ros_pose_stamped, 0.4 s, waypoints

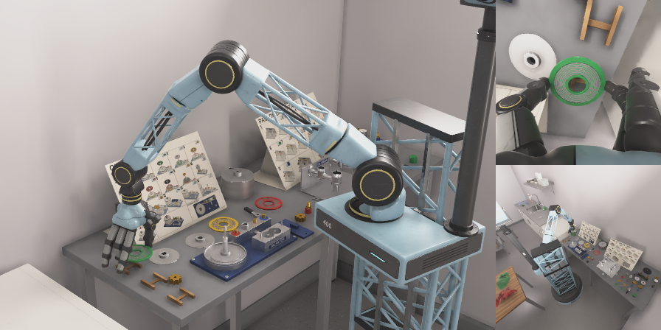R 556 -521 62, 0 1 -100, 91 41 1, 97, tips 0 -63 176, 30 101 175, 0 57 178, -30 101 173. Base. Camera 1288 1243 1209, -50 -76 -41, -84 54 1
pose: {position: {x: 0.5556, y: -0.5208, z: 0.0619}, orientation: {x: 0.544, y: 0.839, z: 0.004, w: 0.000}}
gripper: {position: 0.0971}
thumb: {thumb_x: 0.0000, thumb_y: -0.0634, thumb_z: 0.1759}
index: {index_x: 0.0303, index_y: 0.1012, index_z: 0.1745}
middle: {middle_x: 0.0000, middle_y: 0.0570, middle_z: 0.1781}
ring: {ring_x: -0.0303, ring_y: 0.1010, ring_z: 0.1728}
base: {forward: 0.0000, left: 0.0000, turn_left: 0.000}

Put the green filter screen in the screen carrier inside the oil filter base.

pose: {position: {x: 0.4674, y: -0.4774, z: 0.1265}, orientation: {x: 0.585, y: 0.811, z: 0.003, w: 0.000}}
gripper: {position: 0.0822}
thumb: {thumb_x: 0.0000, thumb_y: -0.0516, thumb_z: 0.1760}
index: {index_x: 0.0303, index_y: 0.1081, index_z: 0.1706}
middle: {middle_x: 0.0000, middle_y: 0.0401, middle_z: 0.1771}
ring: {ring_x: -0.0303, ring_y: 0.0962, ring_z: 0.1755}
base: {forward: 0.0001, left: 0.0000, turn_left: 0.000}
